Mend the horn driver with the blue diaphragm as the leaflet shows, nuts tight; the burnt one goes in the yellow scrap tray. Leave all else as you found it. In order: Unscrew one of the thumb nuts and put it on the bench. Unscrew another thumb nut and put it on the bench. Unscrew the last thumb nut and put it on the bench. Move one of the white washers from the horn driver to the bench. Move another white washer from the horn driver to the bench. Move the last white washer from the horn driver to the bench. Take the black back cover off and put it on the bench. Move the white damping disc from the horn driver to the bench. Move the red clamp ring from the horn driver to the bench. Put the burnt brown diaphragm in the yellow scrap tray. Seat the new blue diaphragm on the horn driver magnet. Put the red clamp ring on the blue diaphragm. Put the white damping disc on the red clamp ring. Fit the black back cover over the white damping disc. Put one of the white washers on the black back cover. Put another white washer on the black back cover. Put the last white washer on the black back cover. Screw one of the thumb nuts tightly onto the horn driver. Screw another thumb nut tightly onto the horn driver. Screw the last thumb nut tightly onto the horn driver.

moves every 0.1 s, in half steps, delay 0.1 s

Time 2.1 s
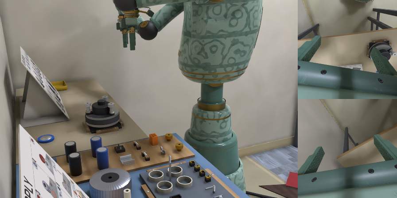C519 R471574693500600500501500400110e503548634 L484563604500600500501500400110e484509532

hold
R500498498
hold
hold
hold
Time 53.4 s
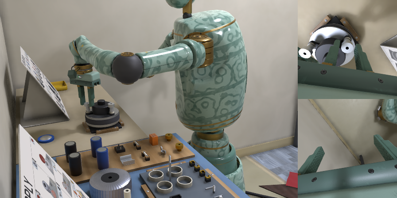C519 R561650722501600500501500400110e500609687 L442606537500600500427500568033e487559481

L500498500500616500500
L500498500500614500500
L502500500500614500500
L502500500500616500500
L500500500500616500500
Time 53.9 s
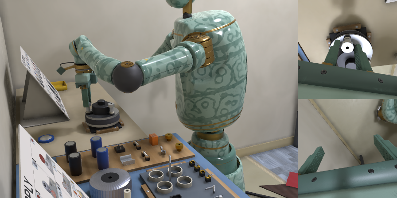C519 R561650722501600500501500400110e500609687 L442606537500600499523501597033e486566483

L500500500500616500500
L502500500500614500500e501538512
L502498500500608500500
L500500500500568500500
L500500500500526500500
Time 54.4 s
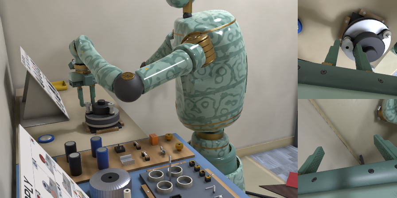C519 R561650722501600500501500400110e500609687 L442606537500600499592500540033e486574485

hold
hold
hold
hold
L500498500500498500467
hold
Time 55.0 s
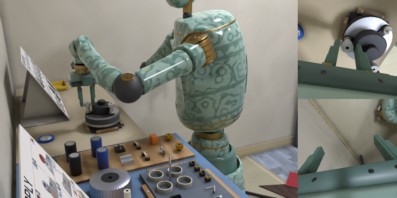C519 R561650722501600500501500400110e500609687 L442606537500600499592500539023e486574485

hold
hold
L502500500500476500500
L502500500500430500500
L502500500500398500500
L502500500500386500500
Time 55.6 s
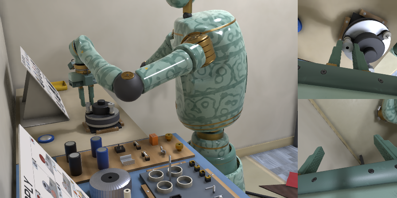C519 R561650722501600500501500400110e500609687 L442606537500600500575501566023e486570484

L500500500500384500500
L500500500500384500500e500472494
L500500500500384500500
L500500500500384500500
L500500500500384500500
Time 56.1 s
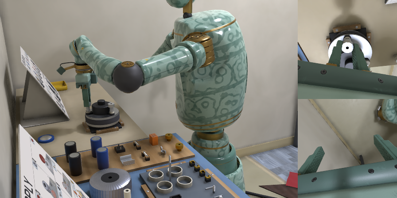C519 R561650722501600500501500400110e500609687 L442606537499600500479500598023e487562482

L500500500500384500500
L500500500500386500500
L500500500500386500500
L500500500500384500500
L502500500500384500500
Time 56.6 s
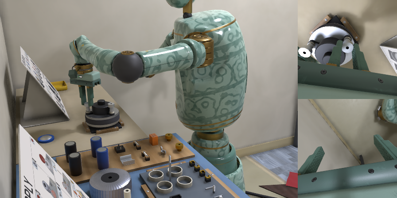C519 R561650722501600500501500400110e500609687 L442606537499600500405499530023e487554481

L502500500500384500500
L502500500500384500500
L502500500500384500500
L502500500500384500500
L502500500500384500500
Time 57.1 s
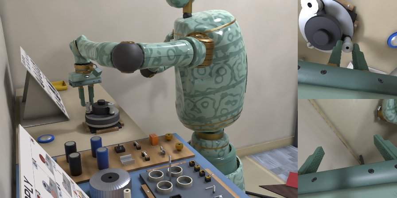C519 R561650722501600500501500400110e500609687 L442606537499600500427499431023e487547481

L502500500500386500500
L502500500500386500500
L502500500500384500500
L502500500500384500500
L502500500500384500500
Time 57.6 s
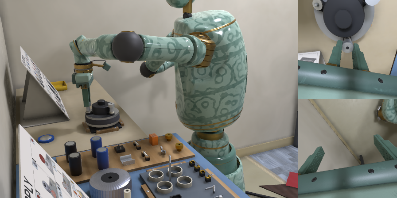C519 R561650722501600500501500400110e500609687 L442606537499600500514500401023e488541482

L502500500500384500500
L502500500500384500500
L502500500500410500500
L502500500500456500500
L500500500500488500500
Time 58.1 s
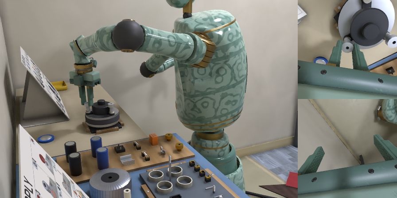C519 R561650722501600500501500400110e500609687 L442606537499600500592501461023e488534484

hold
hold
L502500500500500500510
hold
L500500500
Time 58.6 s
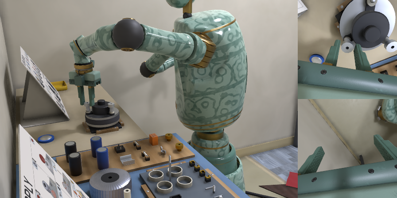C519 R561650722501600500501500400110e500609687 L442606537500600500593500462033e488534484

hold
L500498500500526500500
L502498500500570500500
L502500500500604500500
L502500500500616500500
L500500500500616500500
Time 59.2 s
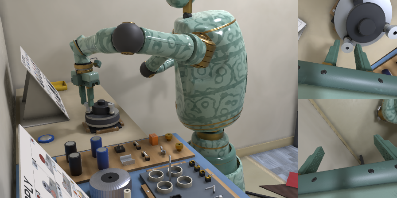C519 R561650722501600500501500400110e500609687 L442606537500600500560500420033e488539483

L500500500500614500500
L500500500500616500500
L500498498500616500500
L502498498500616500500
L502500500500614500500
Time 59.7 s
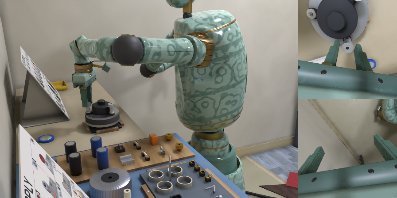C519 R561650722501600500501500400110e500609687 L442606537500600500469500405033e487545481

L500500502500614500500
L500500500500616500500
L502500500500616500500
L502500500500616500500
L500500500500616500500
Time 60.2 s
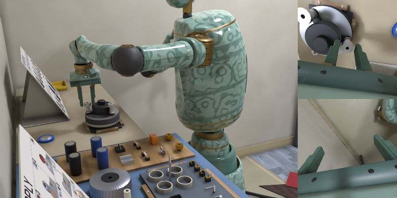C519 R561650722501600500501500400110e500609687 L442606537500600500400500490033e487554481

L500500500500614500500
L502498500500616500500
L502498500500616502500
L500500500500616502500
L500500500500614500500
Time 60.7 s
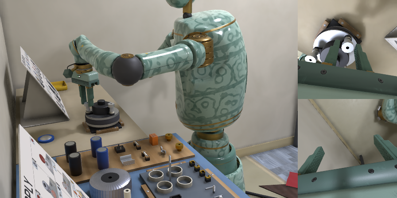C519 R561650722501600500501500400110e500609687 L442606537499600500443500582033e487561481

L500500500500614500500
L502498500500614500500
L502500500500616500500
L500500500500616500500
L500500500500616500500
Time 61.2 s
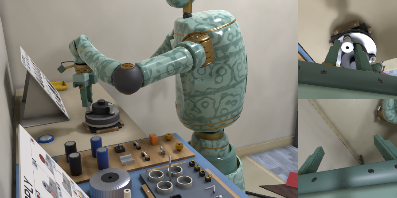C519 R561650722501600500501500400110e500609687 L442606537500600500543500590033e486569483

L502498500500616500500e499538512
L502500500500590500500
L500500500500544500500
hold
hold
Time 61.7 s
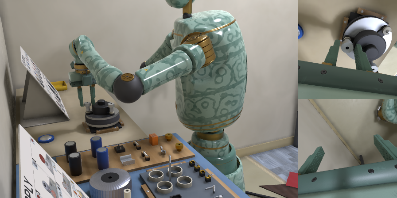C519 R561650722501600500501500400110e500609687 L442606537500600500592500538033e486574485

hold
L502500500500500500467
hold
hold
hold
L502500500500474500500
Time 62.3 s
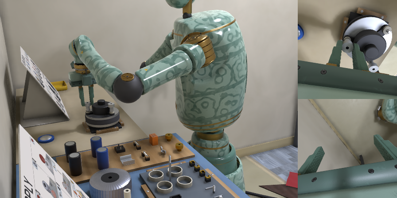C519 R561650722501600500501500400110e500609687 L442606537500600500592500538023e486574485

L502500500500430500500
L502500500500396500500
L502500500500384500500
L502500500500384500500
L502500500500384500500
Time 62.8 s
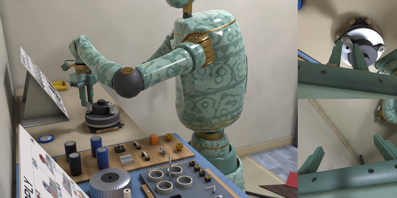C519 R561650722501600500501500400110e500609687 L442606537499600500541500591023e486567482

L502500500500384498500
L502500500500382498500e500474498
L502500500500384498500
L502500500500384500500
L502500500500384500500
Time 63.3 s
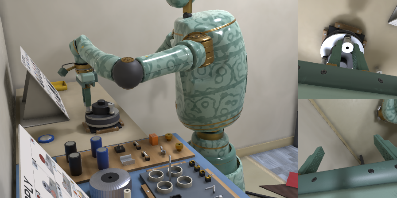C519 R561650722501600500501500400110e500609687 L442606537499600500440500580023e487559481

L502500500500386498500
L502500500500386498500
L502500500500386500500
L502500500500384500500
L502500500500384500500
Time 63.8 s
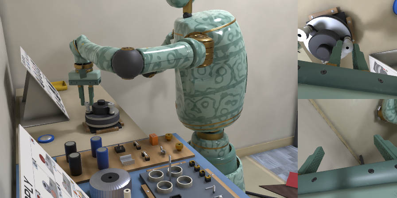C519 R561650722501600500501500400110e500609687 L442605537499600500401499488023e487551481

L502500500500384500500
L502500500500384498500
L502500500500384500500
L502500500500384500500
L502500500500386500500
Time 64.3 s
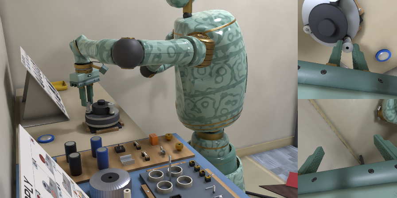C519 R561650722501600500501500400110e500609687 L442605537499600500462499407023e487544482

L502500500500386500500
L502500500500384500500
L502500500500384500500
L502500500500384500500
L502500500500384500500
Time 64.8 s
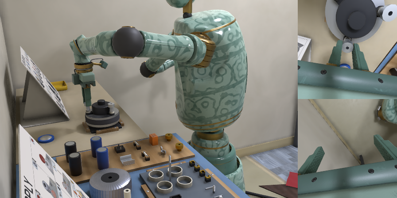C519 R561650722501600500501500400110e500609687 L442605537499600500562500421023e488537483

L502500500500410500500
L502500500500456500500
L502500500500488500500
hold
hold
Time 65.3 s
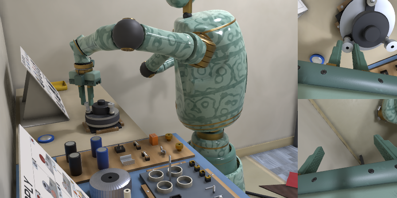C519 R561650722501600500501500400110e500609687 L442605537499600500593501462023e488533484

L500500500500500500510
hold
hold
hold
L502500500500526500500
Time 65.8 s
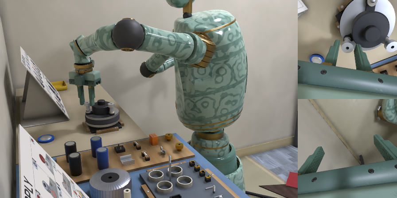C519 R561650722501600500501500400110e500609687 L442605537499600500593500463033e488534485

L502500500500572500500
L500498500500606500500
L500498498500616500500
L500500500500616500500
L502500500500616500500
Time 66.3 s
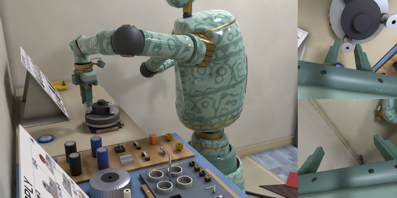C519 R561650722501600500501500400110e500609687 L442605537499600500541500409033e488540482

L500498500500618500500
L500498500500618500500
L500500500500616500500
L502500500500616500500
L502500500500618500500
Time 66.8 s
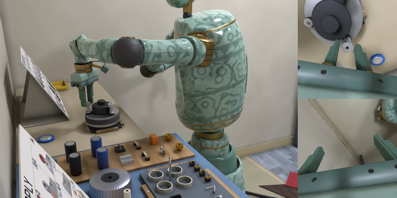C519 R561650722501600500501500400110e500609687 L442605537499600500440500420033e487548481

L502500500500618500500
L500500500500618500500
L500500500500616500500
L500500500500616500500
L502498500500618500500
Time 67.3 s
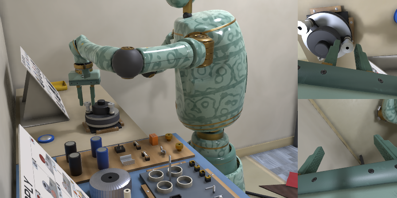C519 R561650722501600500501500400110e500609687 L442606537500600500401500515033e487556481

L502498500500618500500
L502500500500616500500
L500500500500616500500
L500500500500616502500
L500500500500618502500
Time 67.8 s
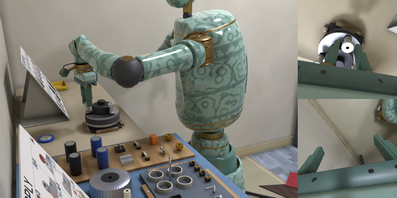C519 R561650722501600500501500400110e500609687 L442605537500600500466500594033e486563482

L502500500500618500500
L502498500500590500500
L500498500500544500500
L500500500500512500500
hold
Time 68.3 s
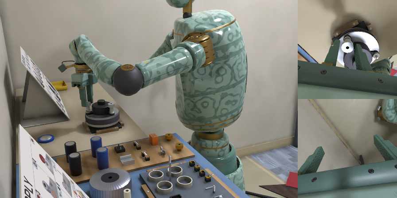C519 R561650722501600500501500400110e500609687 L442605537500600499538501592033e486567483

hold
L502498500500500500467
hold
hold
hold
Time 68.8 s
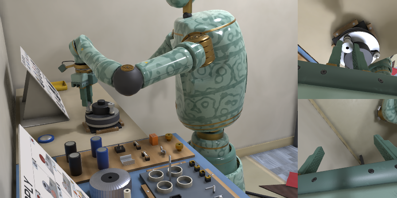C519 R561650722501600500501500400110e500609687 L442606537500600500538501592023e486567483

L500498500500474500500
L500498500500428500500
L502498500500394500500
L502498500500384500500
L502498500500384500500
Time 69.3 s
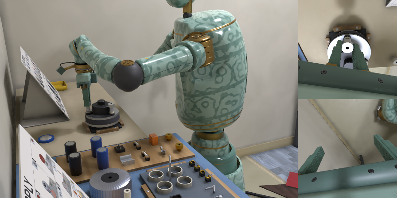C519 R561650722501600500501500400110e500609687 L442605537500600500474500596023e487562482

L502498500500384500500
L502498500500382500500
L500498500500382500500
L500498500500382500500
L502500500498384500500
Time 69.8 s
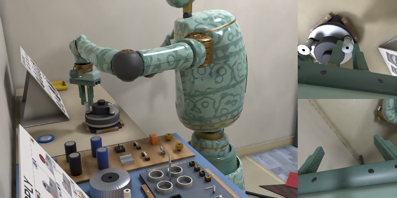C519 R561650722501600500501500400110e500609687 L442605537499600500403499523023e487554481

L502500500500384500500
L502500500500384500500
L502500500500382500500
L502500500500382500500
L502500500500382500500
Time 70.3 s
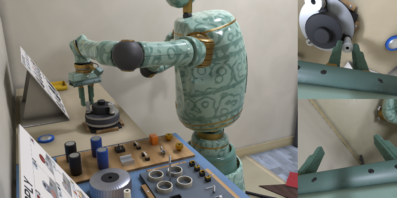C519 R561650722501600500501500400110e500609687 L442605537499600500425499433023e487548481

L502500500500382500500
L502500500500384500500
L502500500500384500500
L502500500500384500500
L502500500500382500500
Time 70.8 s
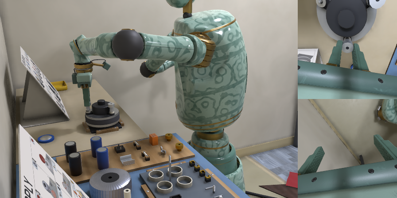C519 R561650722501600500501500400110e500609687 L442605537499600500533500406023e488539483

L502500500500382500500
L502500500500384500500
L502500500500408500500
L502500500500454500500
hold
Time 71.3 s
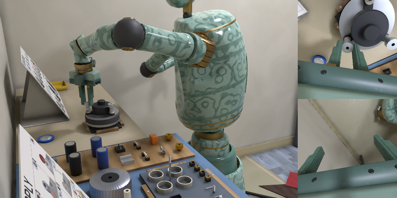C519 R561650722501600500501500400110e500609687 L442605537499600500592501462023e488533485

hold
L500500500500500500510
hold
hold
hold
L502498500500508500500
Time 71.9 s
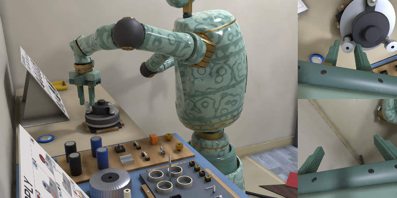C519 R561650722501600500501500400110e500609687 L442605537499600500593501463033e488533485

L502498500500548500500
L502498500500592500500
L500500500500614500500
L500500500500618500500
L500500498500616500500
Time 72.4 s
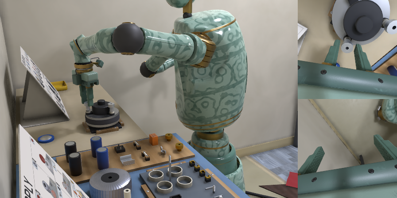C519 R561650722501600500501500400110e500609687 L442605537499600500550500414033e488539483

L502500500500616500500
L502500500500616500500
L500500500500618500500
L500498500500618500500
L500498500500616500500
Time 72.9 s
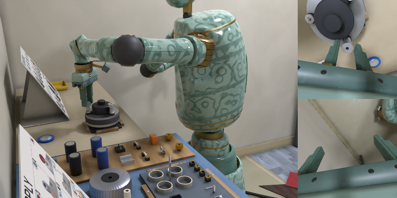C519 R561650722501600500501500400110e500609687 L442605537500600500448500414033e487547481

L502500500500616500500
L502500500500616500500
L500500500500616500500
L500500500500618500500
L502500500500618500500
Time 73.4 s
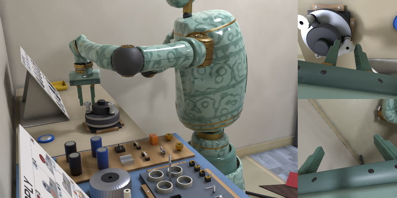C519 R561650722501600500501500400110e500609687 L442605537500600500400500504033e487554481

L502498500500616500500
L500498500500616500500
L500500502500616500500
L502500500500616500500
L502500500500618500500
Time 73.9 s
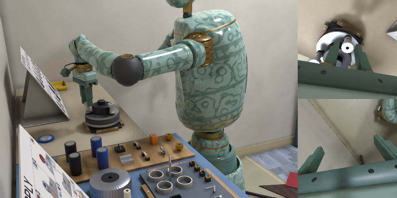C519 R561650722501600500501500400110e500609687 L442605537500600499456501590033e486561482

L500500500500618500500
L500500500502608500500
L500498500502568500500
L502498500500526502500
hold
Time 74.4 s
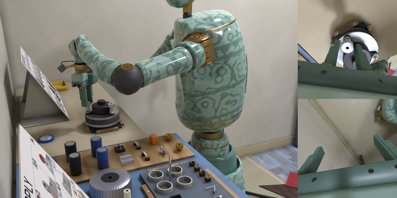C519 R561650722501600500501500400110e500609687 L442605537500600500538500593033e486567483

hold
L500500500500498500467
hold
L500500500500500500500
hold
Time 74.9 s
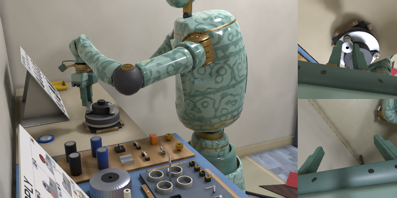C519 R561650722501600500501500400110e500609687 L442605537499600500538501593023e486567483

L500500500500492500500
L500500500500454500500
L500500500500412500500
L500500500500390500500
L500500500500386500500e500476496
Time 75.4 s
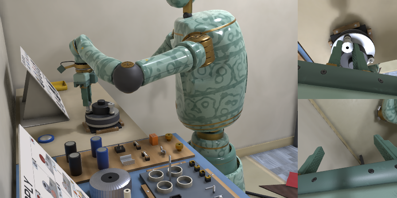C519 R561650722501600500501500400110e500609687 L442605537499600500496500600023e486562482

L500500500500384500500
L500500500500384500500
L500500500500386500500
L500500498500386500500
L500500498500386500500
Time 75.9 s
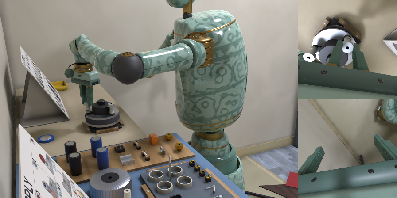C519 R561650722501600500501500400110e500609687 L442605537500600500411500546023e487555481

L500500498500386500500
L502500498500386500500
L502500500500386500500
L502500500500386500500
L502500498500384500500
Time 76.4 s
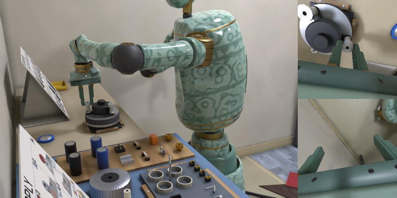C519 R561650722501600500501500400110e500609687 L442605537499600500416499446023e487548481

L502500498498384500500
L502500500498386500500
L502500500500386500500
L502500500500386500500
L502500500500386500500
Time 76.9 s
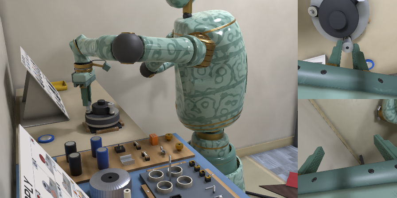C519 R561650722501600500501500400110e500609687 L442605537499600500505500400023e488541482

L502500500500386500500
L502500500498386500500
L502500500500394500500
L502498500500432500500
L500496500500474500500
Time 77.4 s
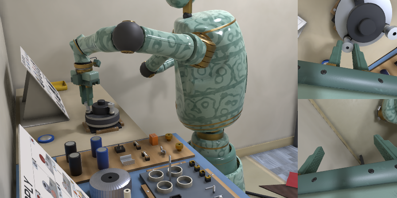C519 R561650722501600500501500400110e500609687 L442605537499600500586500450023e488534484

L500494500
hold
hold
hold
L502478500
